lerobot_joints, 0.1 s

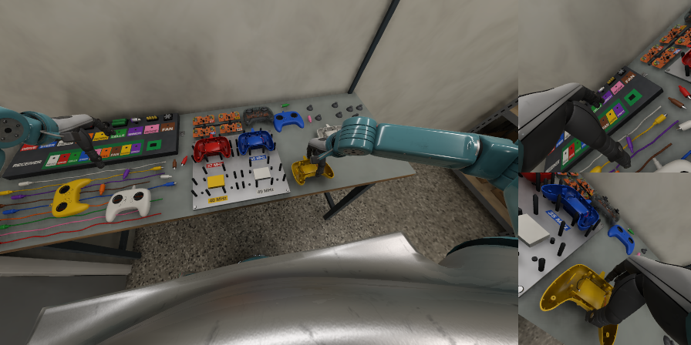R joints 57 63 -73 126 39 -73 67, 417 -254 38, -18 -1 -98, 98 -1 -18, 40, tips 15 8 125, 15 84 126, 6 44 70. L joints 37 55 -21 109 47 -78 28, 529 360 142, 1 0 -100, -100 0 -1, 96, tips 15 12 123, 21 -106 124, 4 -106 125. Torso joints 292. Base. Camera 140 -13 531, 50 -10 -86, -19 -98 0
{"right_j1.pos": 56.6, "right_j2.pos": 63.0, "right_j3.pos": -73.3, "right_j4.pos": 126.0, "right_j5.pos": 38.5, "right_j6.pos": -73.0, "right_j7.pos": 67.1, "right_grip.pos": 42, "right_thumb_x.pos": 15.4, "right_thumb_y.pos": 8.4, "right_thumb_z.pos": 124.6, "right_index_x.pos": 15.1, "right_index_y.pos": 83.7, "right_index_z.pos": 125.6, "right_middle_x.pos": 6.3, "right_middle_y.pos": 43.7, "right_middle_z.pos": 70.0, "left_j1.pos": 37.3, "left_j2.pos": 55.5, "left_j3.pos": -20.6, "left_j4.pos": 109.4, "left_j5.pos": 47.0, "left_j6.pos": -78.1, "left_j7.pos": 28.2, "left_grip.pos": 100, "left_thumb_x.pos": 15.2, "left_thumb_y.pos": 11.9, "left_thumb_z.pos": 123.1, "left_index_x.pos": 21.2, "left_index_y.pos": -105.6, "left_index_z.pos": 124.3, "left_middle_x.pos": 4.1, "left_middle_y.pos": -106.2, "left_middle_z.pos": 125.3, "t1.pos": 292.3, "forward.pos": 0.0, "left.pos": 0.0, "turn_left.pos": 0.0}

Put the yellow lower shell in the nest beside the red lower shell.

{"right_j1.pos": 60.2, "right_j2.pos": 63.8, "right_j3.pos": -70.4, "right_j4.pos": 129.4, "right_j5.pos": 44.0, "right_j6.pos": -77.9, "right_j7.pos": 66.3, "right_grip.pos": 26, "right_thumb_x.pos": 16.2, "right_thumb_y.pos": 19.3, "right_thumb_z.pos": 124.4, "right_index_x.pos": 15.9, "right_index_y.pos": 73.4, "right_index_z.pos": 125.3, "right_middle_x.pos": 6.3, "right_middle_y.pos": 43.7, "right_middle_z.pos": 67.0, "left_j1.pos": 37.3, "left_j2.pos": 55.5, "left_j3.pos": -20.6, "left_j4.pos": 109.4, "left_j5.pos": 47.0, "left_j6.pos": -78.0, "left_j7.pos": 28.2, "left_grip.pos": 100, "left_thumb_x.pos": 15.2, "left_thumb_y.pos": 11.9, "left_thumb_z.pos": 123.1, "left_index_x.pos": 21.2, "left_index_y.pos": -105.6, "left_index_z.pos": 124.3, "left_middle_x.pos": 4.1, "left_middle_y.pos": -106.1, "left_middle_z.pos": 125.3, "t1.pos": 292.4, "forward.pos": 0.0, "left.pos": 0.0, "turn_left.pos": 0.0}
